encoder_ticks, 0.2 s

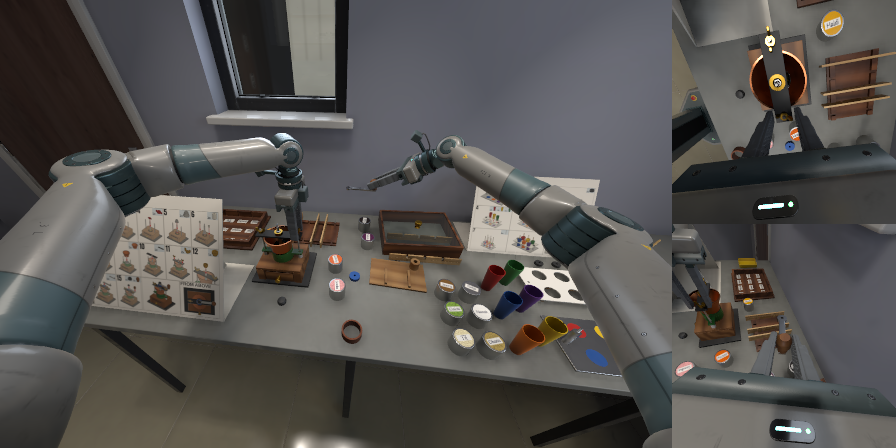R joints 84 26 -75 60 -66 54 -44, 854 -52 270, 32 76 -57, 92 -39 0, 27. L joints 96 33 -96 88 95 -88 143, 671 187 185, 0 1 -100, 100 -4 0, 38. Torso joints 702. Base. Camera 144 9 640, 78 8 -62, 10 -100 0
3000,2345,1199,2735,1294,2660,1544,27,3145,2419,959,3052,3129,1046,3673,38,702,0,0,2048

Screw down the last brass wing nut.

3000,2346,1200,2735,1295,2659,1544,0,3145,2418,958,3049,3132,1046,3946,38,702,0,0,2048
